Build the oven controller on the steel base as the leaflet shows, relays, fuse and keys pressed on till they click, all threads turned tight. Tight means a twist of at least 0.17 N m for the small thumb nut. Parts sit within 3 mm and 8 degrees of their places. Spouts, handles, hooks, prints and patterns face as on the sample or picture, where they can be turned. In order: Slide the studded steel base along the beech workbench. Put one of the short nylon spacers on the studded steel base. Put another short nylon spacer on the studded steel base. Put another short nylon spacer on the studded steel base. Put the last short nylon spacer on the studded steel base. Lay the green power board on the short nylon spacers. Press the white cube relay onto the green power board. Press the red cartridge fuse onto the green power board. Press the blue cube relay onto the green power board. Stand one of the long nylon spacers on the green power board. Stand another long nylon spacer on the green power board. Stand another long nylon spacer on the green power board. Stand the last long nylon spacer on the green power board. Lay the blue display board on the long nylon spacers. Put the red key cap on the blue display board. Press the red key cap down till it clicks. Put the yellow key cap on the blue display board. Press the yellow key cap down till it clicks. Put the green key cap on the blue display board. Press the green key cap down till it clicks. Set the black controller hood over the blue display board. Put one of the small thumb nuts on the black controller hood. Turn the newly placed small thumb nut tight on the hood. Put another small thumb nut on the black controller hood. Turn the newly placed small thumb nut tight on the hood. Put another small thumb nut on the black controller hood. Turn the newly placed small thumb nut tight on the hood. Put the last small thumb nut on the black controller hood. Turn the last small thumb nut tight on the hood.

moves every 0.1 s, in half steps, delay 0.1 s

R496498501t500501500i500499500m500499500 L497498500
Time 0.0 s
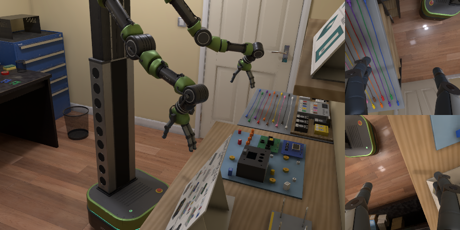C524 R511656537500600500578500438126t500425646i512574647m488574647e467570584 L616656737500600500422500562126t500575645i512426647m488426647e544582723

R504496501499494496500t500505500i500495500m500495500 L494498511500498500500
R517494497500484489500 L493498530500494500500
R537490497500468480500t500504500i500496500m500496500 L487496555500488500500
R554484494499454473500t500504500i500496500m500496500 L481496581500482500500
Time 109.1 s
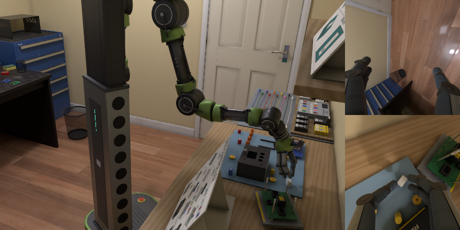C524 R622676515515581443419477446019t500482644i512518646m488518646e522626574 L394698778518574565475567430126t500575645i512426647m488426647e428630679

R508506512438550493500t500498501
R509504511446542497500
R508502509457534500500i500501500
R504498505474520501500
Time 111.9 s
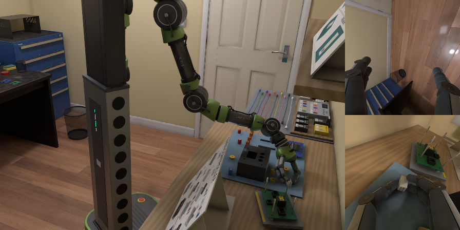C524 R623684515493553416408465485014t500484645i512516646m488515646e530625578 L394698778518574565475567430126t500575645i512426647m488426647e428630679

Rt500505500i500496500m500496500
Rt500499500i500501500m500496500
Rt500502499i500498499m500498499
Rt500506497i500495498m500497498
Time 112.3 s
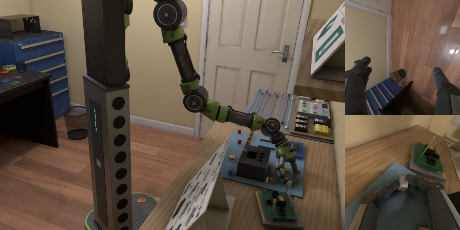C524 R623684515493553416408465485012t500485646i512515646m488514647e530625578 L394698778518574565475567430126t500575645i512426647m488426647e428630679

Rt500510496i500494498m500495498
Rt500508497
Ri500493498m500494498
hold
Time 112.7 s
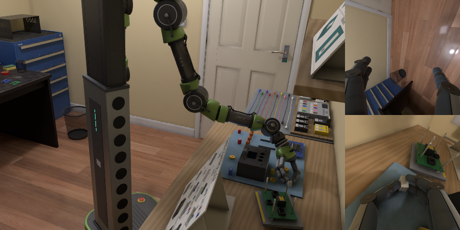C524 R624684515493553416408465485010t500488645i512515647m488514647e530625578 L394698778518574565475567430126t500575645i512426647m488426647e428630679

Rm500493497
Ri500493497
hold
hold
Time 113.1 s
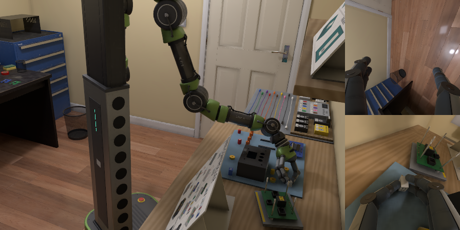C524 R624684515493553416408465485009t500488645i512514647m488514646e530625578 L394698778518574565475567430126t500575645i512426647m488426647e428630679

R499486498503502500500
R499472498507502499500
R499464498514504498500
R498466501521504497500
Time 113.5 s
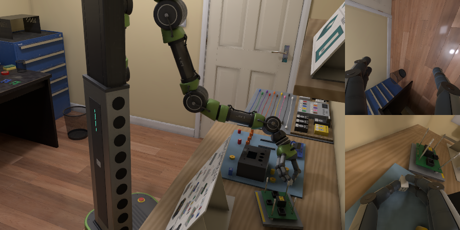C524 R624680515493556418407466485009t500487645i512514647m488514646e529625578 L394698778518574565475567430126t500575645i512426647m488426647e428630679

R498474501530506495500
R498484501537508494500
R498490501543510491500
R500494503546510492500
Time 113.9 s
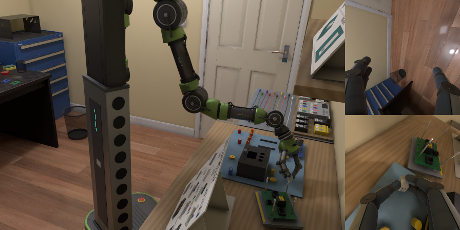C524 R624677516492572431406472483009t500487645i512514647m488514646e529625576 L394698778518574565475567430126t500575645i512426647m488426647e428630679

R500496503547510490500
R500496500547510490500
R500496500547510490500
R500496500548510487500
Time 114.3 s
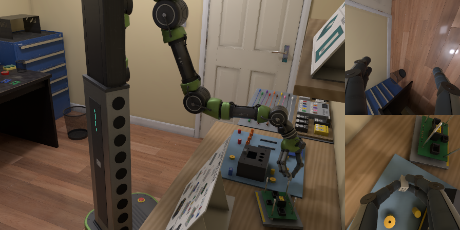C524 R624677517493589454403483482009t500487645i512514647m488514646e531623572 L394698778518574565475567430126t500575645i512426647m488426647e428630679

R498496501548510487500
R496498501548508487500
R497496500546508489500
R497498500546508489500
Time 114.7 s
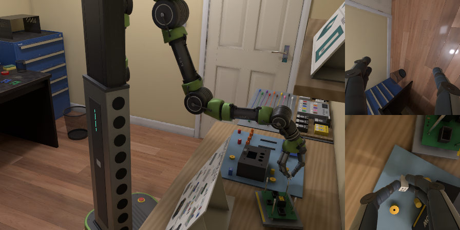C524 R624677518498598481401495484009t500487645i512514647m488514646e532622567 L394698778518574565475567431126t500575645i512426647m488426647e428630679

R498500501546510486500
R498500501546510486500
R497500500546510486500
R496498501546508486500t500505498
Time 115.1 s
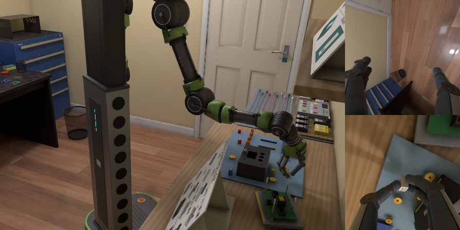C524 R624678519505599509401506490009t500487645i512514647m488514646e533620561 L394698778518574565475567431126t500575645i512426647m488426647e428630679

R496500501546508486500
R497500503545508484500
R497502503545510484500
R498504501542510484500
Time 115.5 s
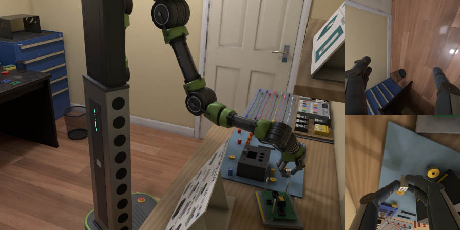C524 R624678520515593535401517498010t500487645i512514646m488514646e533618555 L394698778518574565475567431126t500575645i512426647m488426647e428630679

R497510500532506488500
R497516500522504491500
R497514500
hold
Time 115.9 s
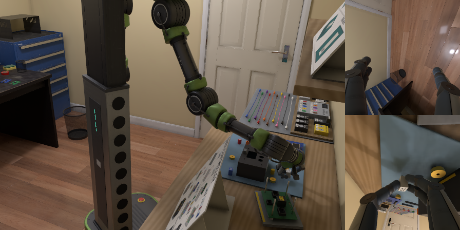C524 R624680520521585549403522504010t500487645i512514646m488514646e534616551 L394698778518574565475567431126t500575645i512426647m488426647e428630679

hold
R498498501
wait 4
R498498501
hold
hold
R500498500502500509500
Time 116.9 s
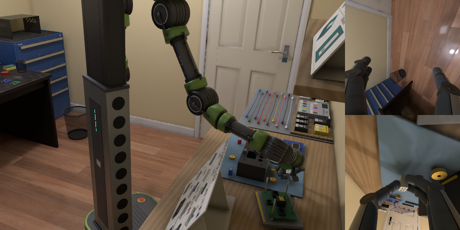C524 R624680520522585549403522504010t500487645i512514646m488514646e534616552 L394698778518574565475567431126t500575645i512426647m488426647e428630679

R500500500502500517500
R502502499502500527500
R502506499502500530500
R500506500501500523500
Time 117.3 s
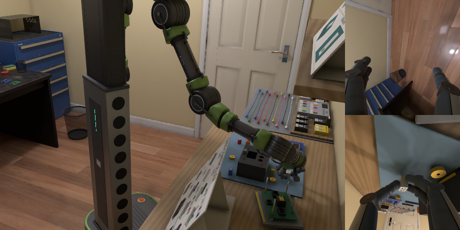C524 R624681520512586550401512505010t500487645i512514646m488514646e539613549 L394698778518574565475567431126t500575645i512426647m488426647e428630679

R500506500501500513500t500504499i500494498m500495498
Rt500501499i500498499m500498499
Rt500499500i500501500m500501500
Rt500498500i500503500m500502500
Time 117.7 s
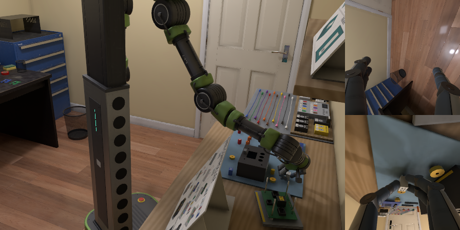C524 R625682520505586550400503505011t500486645i512514646m488514646e541611548 L394698778518574565475567431126t500575645i512426647m488426647e428630679

Rt500497500i500504500m500503500
Rt500496500i500504500m500504500
Rm500503500
Rt500497500i500502500
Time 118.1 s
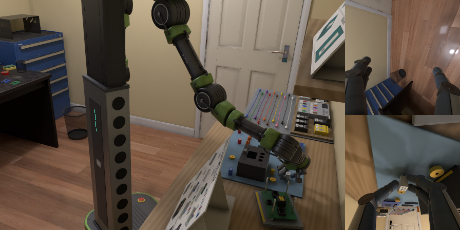C524 R625682520505586550400504505018t500483645i512518646m488518646e541611548 L394698778518574565475567431126t500575645i512426647m488426647e428630679

hold
Rm500501500
hold
Rt500499500
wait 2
R498488501500498500500
R497478503498496501500t500498500i500502500m500502500
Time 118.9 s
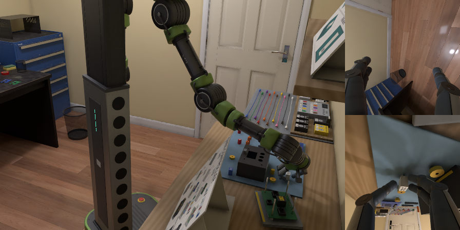C524 R625682520505586550400504505023t500480645i512519646m488519646e541611548 L394698778518574565475567431126t500575645i512426647m488426647e428630679

R498466504493484501500
R500464506484472500500i500502500
R499468508476454500500
R499478511469442498500
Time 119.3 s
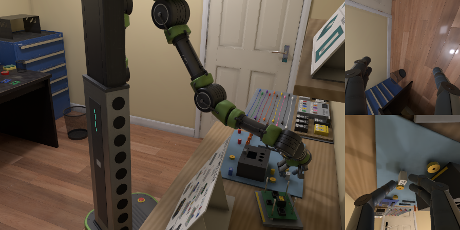C524 R625677521500589545400503494026t500478645i512521646m488521646e543611549 L394698778518574565475567431126t500575645i512426647m488426647e428630679

R498484513465434496500
R496488514465432493500
R496488514464432489500
R496488514467436487500
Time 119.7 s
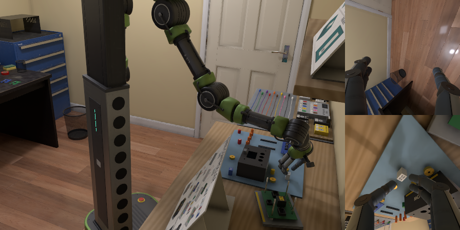C524 R624675522489597524410500456027t500478645i512521646m488521646e545611552 L394698778518574565475567431126t500575645i512426647m488426647e428630679

R496490511473446487500
R495492510482460489500
R495496504492478494500
R496498501497490497500
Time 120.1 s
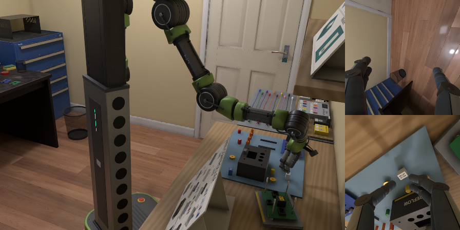C524 R624673524492600505428498431027t500478645i512521646m488521646e543614556 L394698778518574565475567430126t500575645i512426647m488426647e428630679

hold
hold
hold
R496514498498494501500
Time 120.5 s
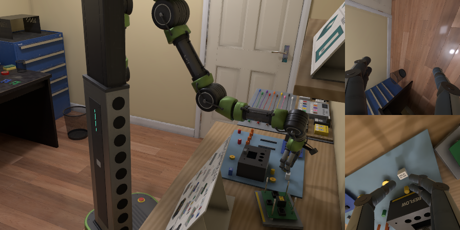C524 R624674524492600504429498429027t500478645i512521646m488521646e543614556 L394698778518574565475567431126t500575645i512426647m488426647e428630679

R495530497498488501500
R495540497
R496536498500494500500
R499522498
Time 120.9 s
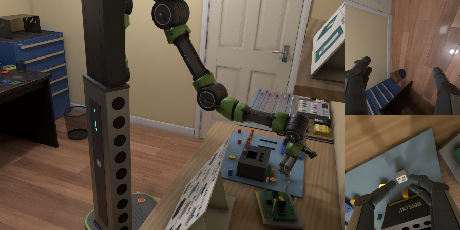C524 R623679523491600503433497425027t500478645i512521646m488521646e545613555 L394698778518574565475567431126t500575645i512426647m488426647e428630679

hold
hold
Rt500503500i500496500m500497500
Ri500495500m500496500
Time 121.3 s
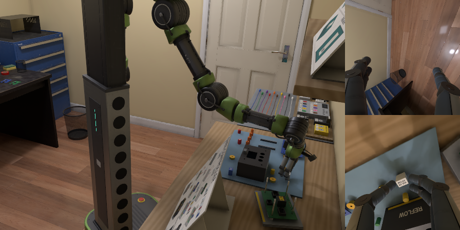C524 R623681523491600503434497425026t500478645i512521646m488521646e545612555 L394698778518574565475567431126t500575645i512426647m488426647e428630679

Rt500504500m500496500
Rt500504500i500495500m500496500
Ri500495500m500496500
Rt500499500i500501500m500496500
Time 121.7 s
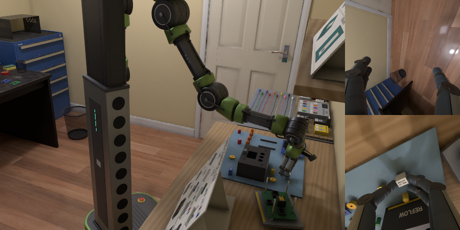C524 R623681523491600503434497425017t500482645i512517647m488516646e545612555 L394698778518574565475567431126t500575645i512426647m488426647e428630679

Ri500501499m500496500
Rm500496500
Rm500496500
Rt500499500m500496500
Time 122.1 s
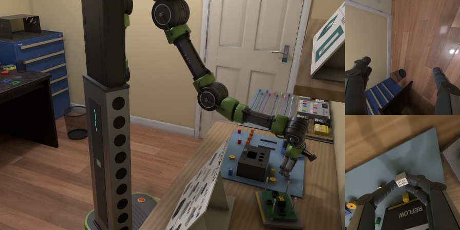C524 R623681523491600503434497425017t500480645i512518646m488511646e545612555 L394698778518574565475567431126t500575645i512426647m488426647e428630679

Ri500501500m500495500
Rm500495500
Rm500495500
Rt500507498i500495499m500496498
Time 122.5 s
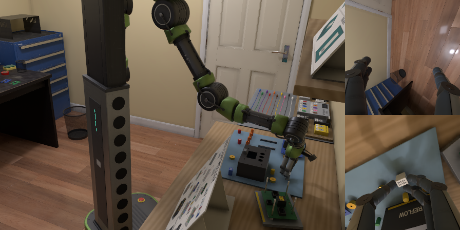C524 R623681523491600503434497425015t500480645i512518646m488506647e545612555 L394698778518574565475567431126t500575645i512426647m488426647e428630679

Rt500521491i500484494m500487492
Rt500503501i500496501m500499501
Rt500507498i500491497m500495499
Rt500518491i500478490m500488494
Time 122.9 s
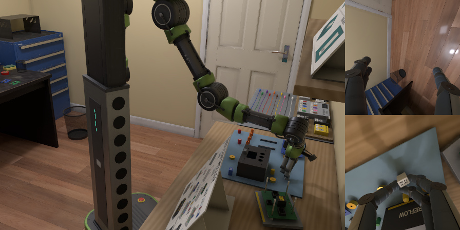C524 R623681523492600503434497425008t500484645i512518647m488501645e545612555 L394698778518574565475567431126t500575645i512426647m488426647e428630679

Rt500530481i500471485m500478486
Ri500471485m500482488
Rt500527484i500468484m500484490
Rt500525486m500486491
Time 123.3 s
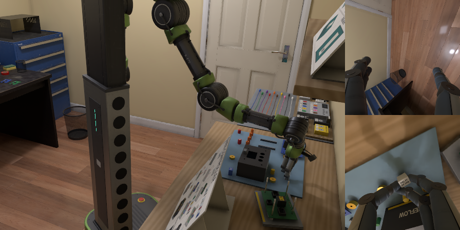C524 R623681523491600503434497425000t500488642i512518647m488492640e545612555 L394698778518574565475567431126t500575645i512426647m488426647e428630679

hold
Ri500467483
R497496500
R496486498
R493472492499498498500
R479462473497492500500
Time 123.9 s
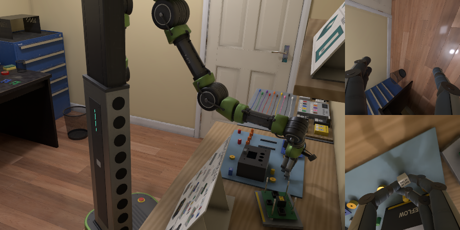C524 R623680523491600503434497425000t500488642i512518647m488492640e544613555 L394698778518574565475567431126t500575645i512426647m488426647e428630679

R464458449494486502500
R444462424493480504500
R434468406491476502500
R427472396490472504500
